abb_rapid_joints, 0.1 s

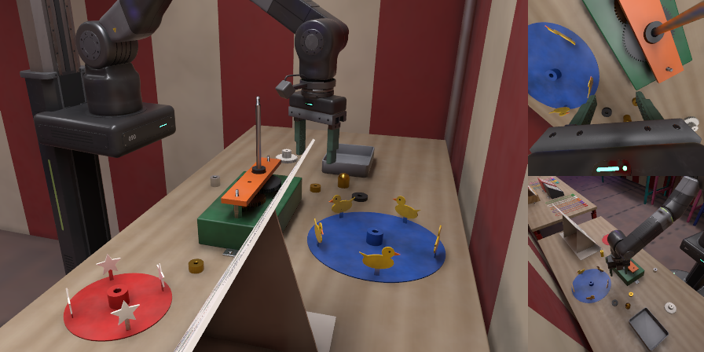R joints 3 59 63 1 58 -74, 682 -91 129, 1 1 -100, -94 33 0, 70. Torso joints 497. Base. Camera 959 -911 426, -40 83 -38, 90 43 -1
MoveAbsJ [2.6,58.6,62.7,0.6,58.2,-73.5], vmax, fine, tool0;
g_MoveTo 69.9;
Set_torso [497.5];
Set_base [0.0,0.0,0.0];

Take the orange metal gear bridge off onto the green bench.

MoveAbsJ [7.5,57.7,60.9,1.3,61.0,-88.2], vmax, fine, tool0;
Set_base [0.0,0.1,0.0];
